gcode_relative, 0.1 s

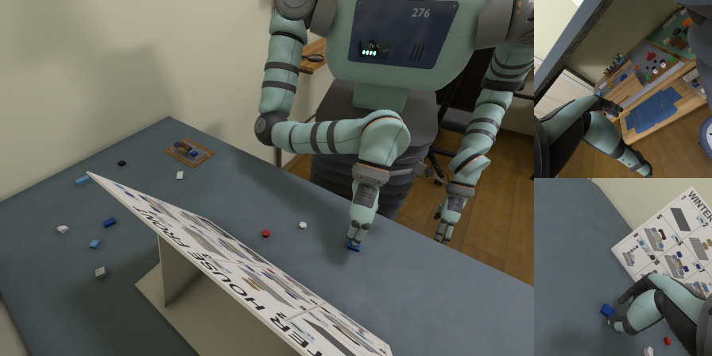R 433 27 839, 0 0 -100, 100 -9 0, 15, tips 13 20 104, 13 58 105, 5 36 62. L 175 251 640, 0 0 -100, -100 0 0, 81, tips 13 10 103, 18 -89 104, 3 -90 105. Base. Camera 777 -3 1286, -66 -31 -68, -40 92 -4

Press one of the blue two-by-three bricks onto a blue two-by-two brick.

T1 G91 G1 X1.9 Y0.5 Z-6.0 A0.0 B0.0 C1.5 S14.6
